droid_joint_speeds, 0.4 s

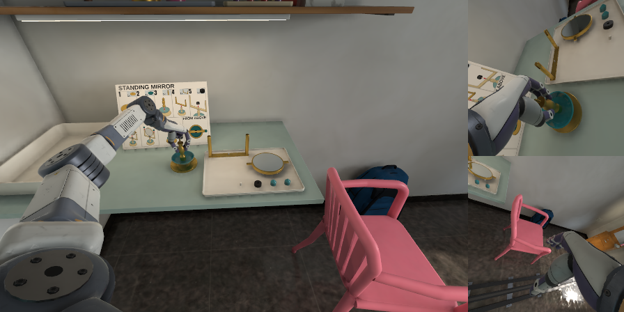R joints 80 73 -43 132 85 -95 46, 419 -269 304, 0 0 -100, 99 17 0, 96, tips 15 -12 123, 21 106 124, 4 106 125, -13 107 122, -28 104 102. L joints 56 67 -41 45 97 -67 -50, 571 649 85, 0 -1 -100, -95 30 0, 18, tips 16 -29 124, 24 -63 125, 6 -62 125, -10 -43 56, -22 -42 51. Torso joints 642. Base. Head 36 36. Camera 121 52 569, 65 47 -59, 59 -81 0

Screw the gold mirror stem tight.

[0.00, 0.00, 0.00, 0.00, 0.00, 0.00, 0.00, 0.00, 0.000, 0.000, 0.000, 0.000, 0.000, 0.000, 0.000, 0.000, 0.000, 0.000, 0.000, 0.000, 0.000, 0.000, 0.000, -0.10, 0.08, -0.01, 0.19, -0.05, 0.17, 0.34, 0.79, -0.001, 0.030, 0.007, 0.003, -0.020, 0.005, 0.000, -0.021, 0.006, 0.000, 0.000, 0.000, 0.000, 0.000, 0.000, 0.000, 0.000, 0.000, 0.000, 0.00, 0.00]
